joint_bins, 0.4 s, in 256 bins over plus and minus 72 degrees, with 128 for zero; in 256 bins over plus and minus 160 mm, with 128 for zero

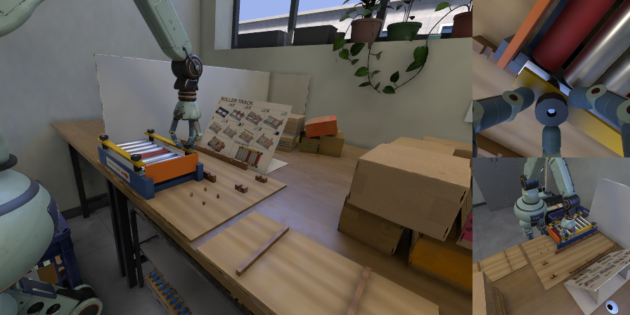R joints -5 29 106 -1 37 -91, 460 40 878, -1 0 -100, -12 99 0, 36, tips 0 -26 147, 23 13 146, -22 13 146. Torso joints 263. Base. Camera 15 -581 1108, 71 62 -34, 67 -74 6

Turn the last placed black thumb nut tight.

128 128 127 129 129 36 50 128 132 128 125 126 129 130 127 129 128 128 128 128
